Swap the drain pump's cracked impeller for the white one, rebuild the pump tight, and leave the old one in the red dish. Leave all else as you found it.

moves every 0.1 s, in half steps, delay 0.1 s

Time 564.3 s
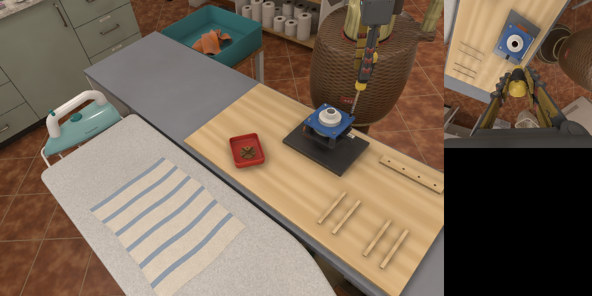C548 R571614402506600499522500597031e605506492

R495514503500586500500
R495514503502586500500
R495514505502586500500
R496514507500586500500
R496514507500586500500
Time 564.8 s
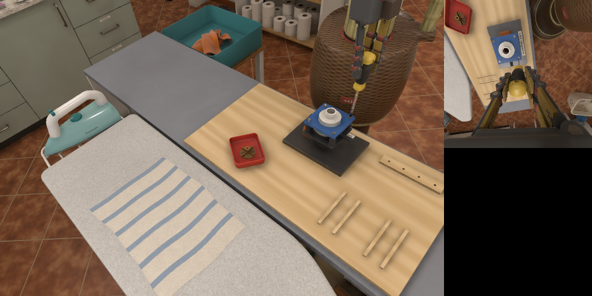C548 R569614402504600495585500552031e605506494

R496514509500586502500
R496514507500586502500
R496514509500580502500
R498514507500554500500
hold
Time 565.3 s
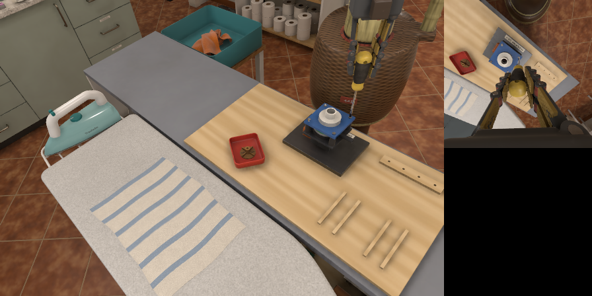C548 R569614403499600493600500491031e607506497

hold
hold
R501512504502452501500
R505510503500404502500
R505506505500376500500
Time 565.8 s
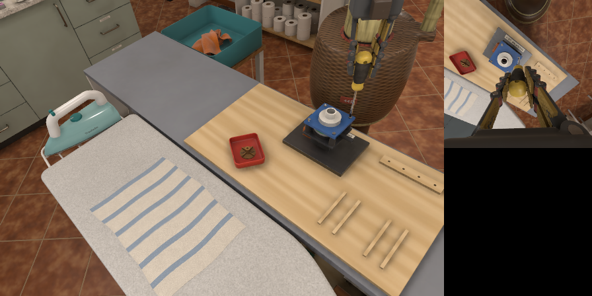C548 R569614402500600493600500501031e607506497

R507504504500374500500
R507502504502374500500
R507500504502374500500
R507498504501374498500
R507498504501382498500
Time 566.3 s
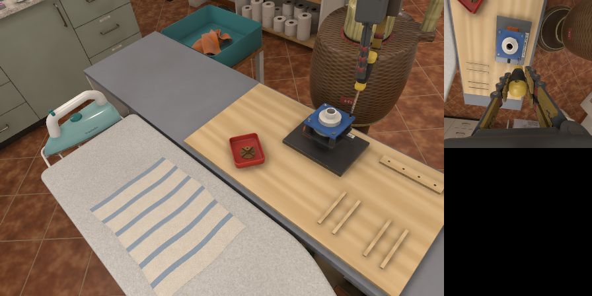C548 R571614402505600496546501589031e606506495

R505498503501422498500
R503500503501468498500
R501506504
R501510504500500498500
R501512504
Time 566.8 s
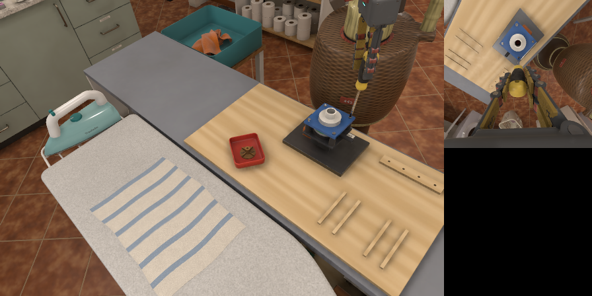C548 R571614402506600500502500600031e605506492

hold
hold
R499512502501534498500
R497512503500566498500
R497512503500584498500
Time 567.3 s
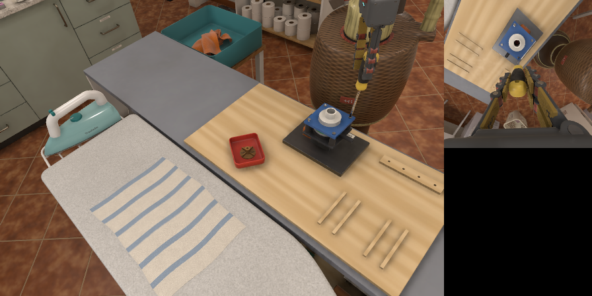C548 R571614402506600500508499600031e605507492

R497512505500584500500
R495512503500586500500
R495512505500586500500
R495512505500586500500
R496512507500586500500
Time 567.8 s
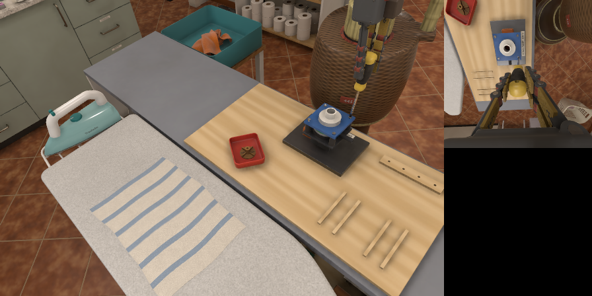C548 R570614402504600495577500564031e605506494

R496512507502586500500
R496512507502586500500
R496512507502586500500
R496512509502580500500
R498512509502554500500
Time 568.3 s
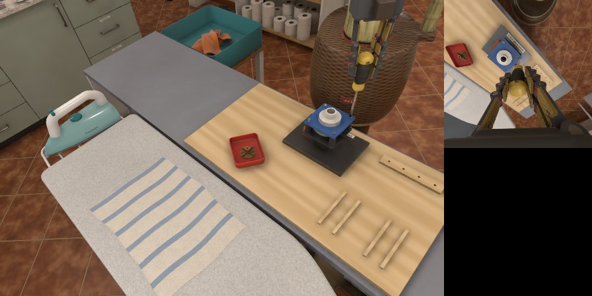C548 R569614402499600493600500497031e607506497

hold
hold
R499512506502502500500
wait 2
R499502506
R499496504500492500500
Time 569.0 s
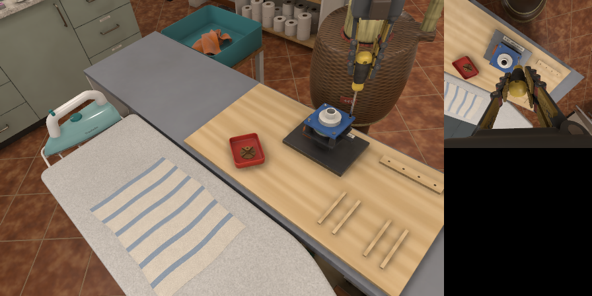C548 R569614403498600492598500481031e607505497

R501494504500452500500
R502494501500408500500
R504494501500382498500
R504494501500376498500
R505496503500374498500
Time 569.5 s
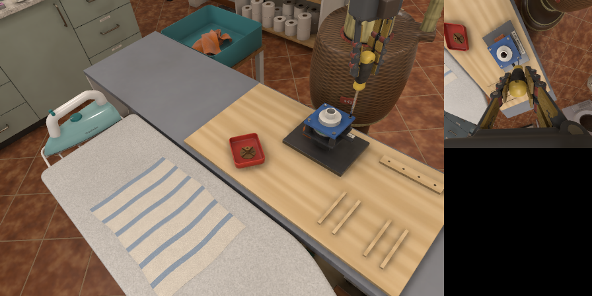C548 R570614402503600493591500542031e607506497

R505498503500374498500
R505498505500374498500
R505498505500382498500
R503502505500422498500
R501504504
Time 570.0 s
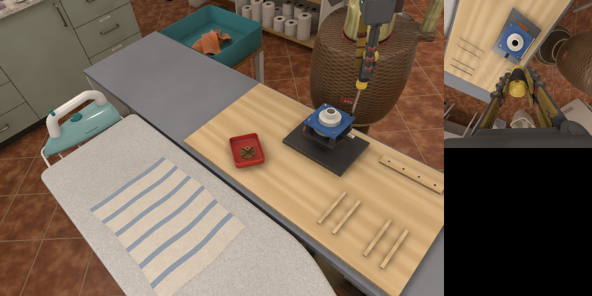C548 R571613402507600499517500599031e605506493

R499510504500494498500
R499514504
R501516504
hold
hold
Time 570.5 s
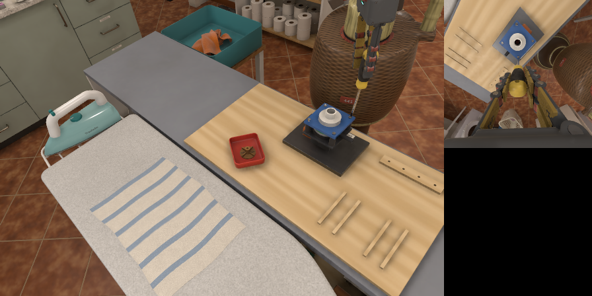C548 R571613403507600500502500600031e604506492

R499516502501534498500
R497516503500566500500
R497516503500584500500
R497516505500586500500
R497516505500586500500
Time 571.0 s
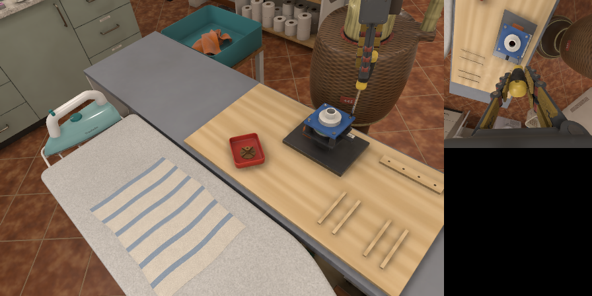C548 R571613402507600498535500593031e605506493

R497516505500586500500
R497516505502586500500
R497516505502588500500
R496516507502588500500
R498512509500586500500
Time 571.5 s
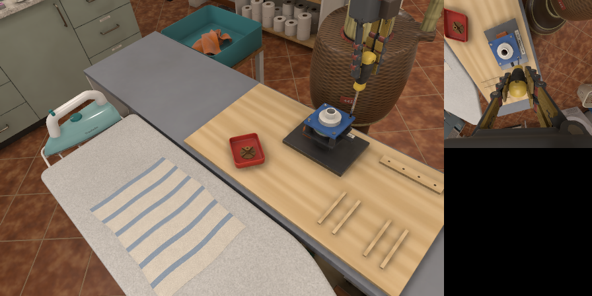C548 R570614402503600493592500539031e606506496

R498512509500586500500
R498512509502580500500
R498512507502554500500
R499512506502524500500
hold
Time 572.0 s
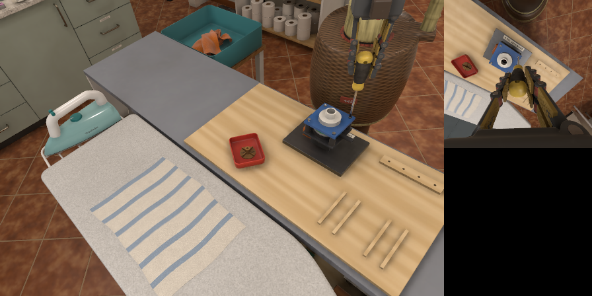C548 R569614403498600492599500483031e607505498

hold
R495496497508502498500
R486478491516508496500
R452466507516532496500
R416462537508560498500
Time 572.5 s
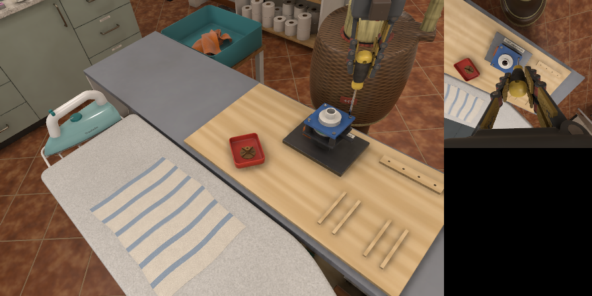C548 R569613402499600497598500479031e606506494

R393464567502580500500
R383466579500588502500
R381478580501592504500
R380488576500596508500
R380500576501600512500
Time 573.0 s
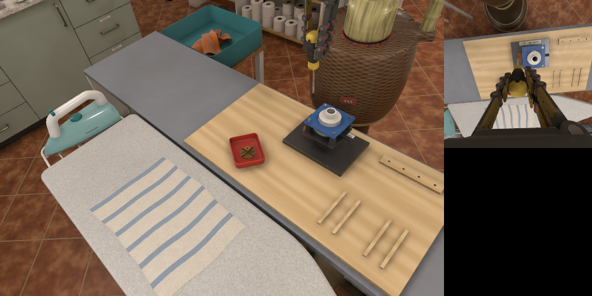C548 R541605417500600500559500419030e602505497

R381512580502602516500
R384524583503602520500
R388536582504602524500
R394554575505600530500
R402572563510594535500
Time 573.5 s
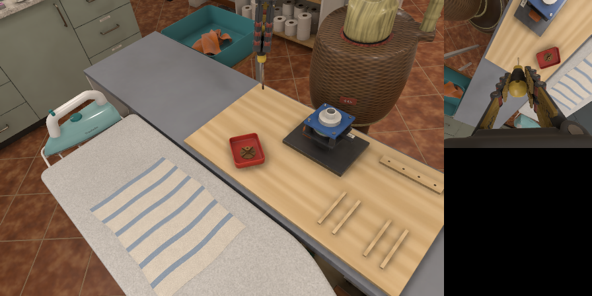C548 R514610435490599505484503401030e595506497

R423594539517574537500
R446606515521554538507
R471598499522534532500
R488576495516520525500
R501556494510508518500
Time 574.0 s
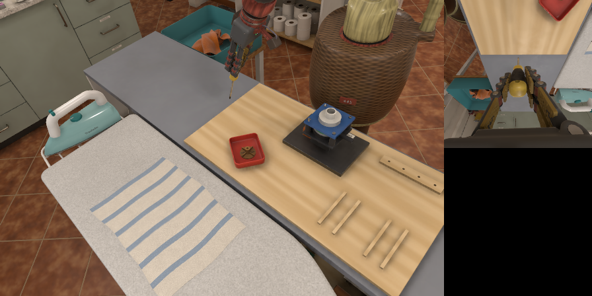C548 R496635443471590531430502428031e582515484

R511546493507502511500
R524538482498500500500
R533536467490500492500
R540536460484500485500
R543544463483500481500
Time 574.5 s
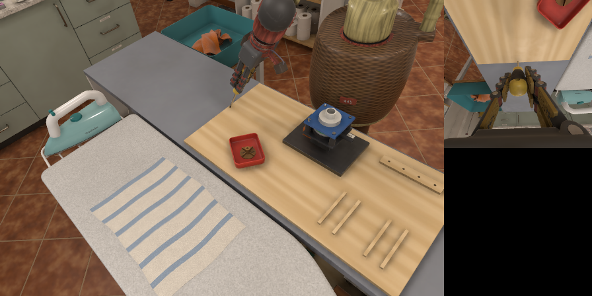C548 R500645438468589532429500430031e579520477

R539550466481500480500
R534554469481500480500
R528556473479500480500
R525558477479500482500
R522562480479500482500
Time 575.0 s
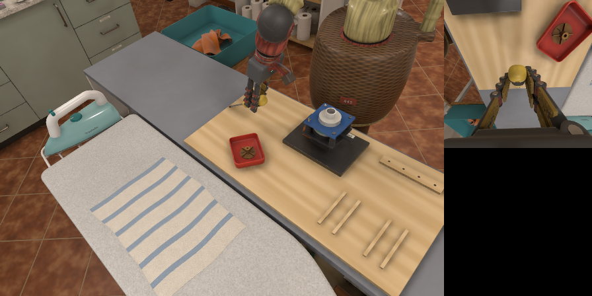C548 R509658430483597518429500430031e576522475

R519560483481500482500
R514556488482500484500
R509546494484500485500
R507538496487500489500
R506530499489500490500
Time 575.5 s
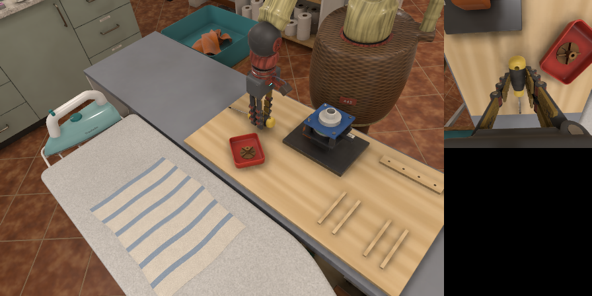C548 R512673426497600504429500430031e569527473

R504518499
hold
hold
hold
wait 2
R506496499
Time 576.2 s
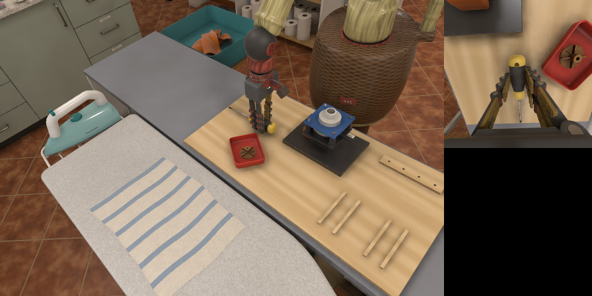C548 R513676426500600501429500430031e566529473

hold
hold
hold
R502496501500500500521
hold
hold
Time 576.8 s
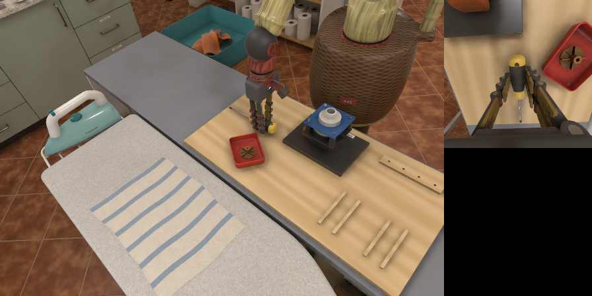C548 R513676426500600501429500430031e567529472

hold
hold
hold
R502494501
R502480501
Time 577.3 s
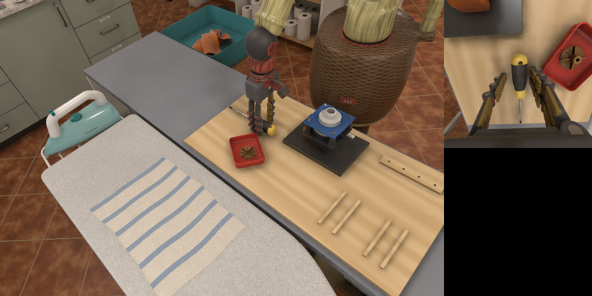C548 R513676426500600501429500430052e567529472

R502462500
R503438497
R505426495
R504448493
R505482495
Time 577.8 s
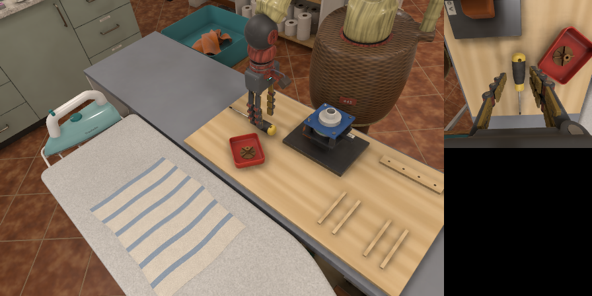C548 R513666425499600500429500430052e571525476

hold
R500502498
hold
hold
hold
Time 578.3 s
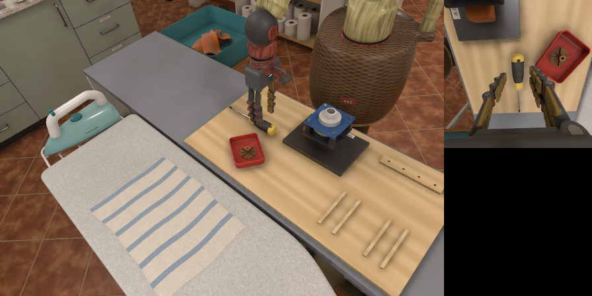C548 R513664424500600501429501430052e571524476

R503510505498500500492
R502528508498502500500
R502546508
R501552506
R501542504
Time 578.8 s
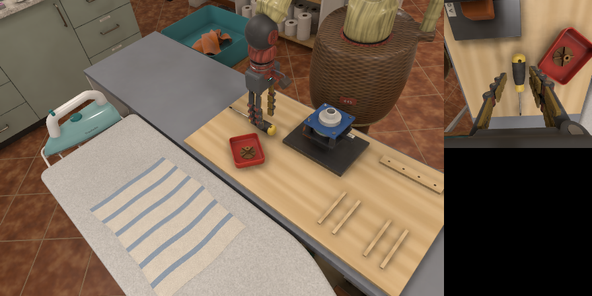C548 R513669425500600500428500431048e569526475

R500524502
R502508501
hold
hold
R502496501500500500484
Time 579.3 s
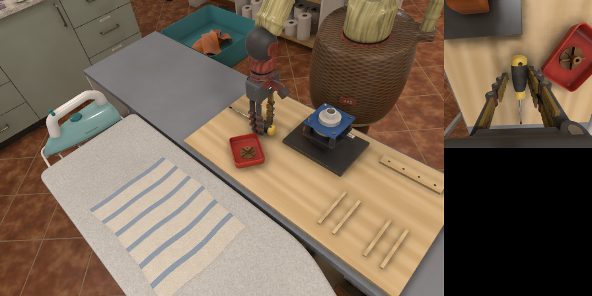C548 R513676425500600500428500431044e567529472

hold
hold
hold
hold
hold
hold
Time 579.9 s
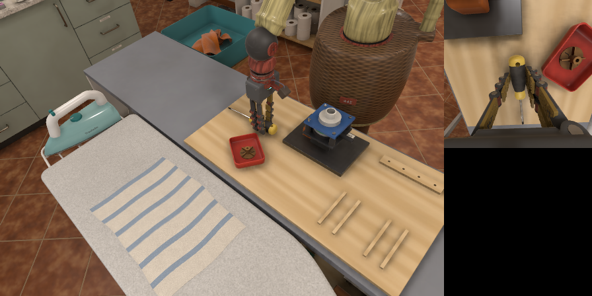C548 R513676425500600500428500431033e567529472

hold
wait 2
R502476501
R502450501
R502410500
R506384499
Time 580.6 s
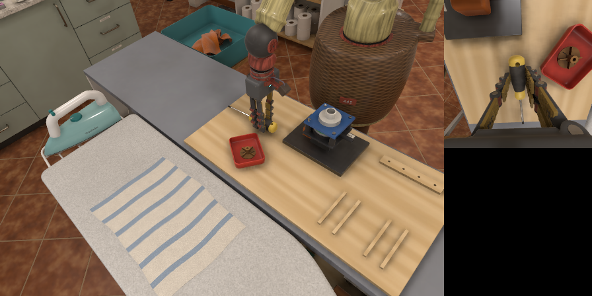C548 R513674425500600500428500431032e568527474

R515366486498500499500
R532370472497500497500
R559392445494500491500
R580420421491498490500
R596450405488498486500
